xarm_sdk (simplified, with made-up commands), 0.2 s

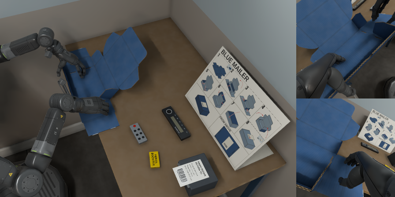R 513 -171 901, 13 20 -97, 96 -29 7, 51, tips 16 18 125, 21 82 126, 4 85 125, -12 88 122, -28 89 109. L 527 99 890, -24 -6 -97, -86 48 18, 96, tips 15 8 123, 21 -103 125, 3 -111 124, -13 -106 121, -28 -104 103. Base. Camera 243 -923 1941, 38 50 -78, 80 -60 0
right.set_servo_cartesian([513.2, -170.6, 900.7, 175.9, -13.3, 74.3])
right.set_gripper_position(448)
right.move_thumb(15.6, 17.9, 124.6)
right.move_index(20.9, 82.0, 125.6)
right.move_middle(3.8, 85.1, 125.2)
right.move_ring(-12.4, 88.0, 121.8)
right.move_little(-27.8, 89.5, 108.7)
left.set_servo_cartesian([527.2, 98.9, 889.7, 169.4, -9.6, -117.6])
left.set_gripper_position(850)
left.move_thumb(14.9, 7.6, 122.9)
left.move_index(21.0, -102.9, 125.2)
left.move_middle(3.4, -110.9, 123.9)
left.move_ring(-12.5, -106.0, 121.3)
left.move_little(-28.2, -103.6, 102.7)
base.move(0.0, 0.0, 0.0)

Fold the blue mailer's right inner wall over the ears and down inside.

right.set_servo_cartesian([514.4, -169.7, 900.4, 175.7, -13.3, 74.3])
right.set_gripper_position(712)
right.move_thumb(14.6, -1.1, 124.5)
right.move_index(21.5, 94.2, 125.2)
right.move_middle(3.8, 94.5, 124.9)
right.move_ring(-12.4, 94.8, 121.8)
right.move_little(-27.7, 95.9, 106.4)
left.set_servo_cartesian([518.6, 99.8, 874.2, 165.4, -10.4, -117.3])
left.set_gripper_position(748)
left.move_thumb(14.7, 6.3, 123.2)
left.move_index(21.1, -104.7, 124.3)
left.move_middle(4.4, -92.9, 127.8)
left.move_ring(-12.6, -106.0, 121.2)
left.move_little(-28.4, -104.1, 102.0)
base.move(-0.1, -0.1, 0.0)
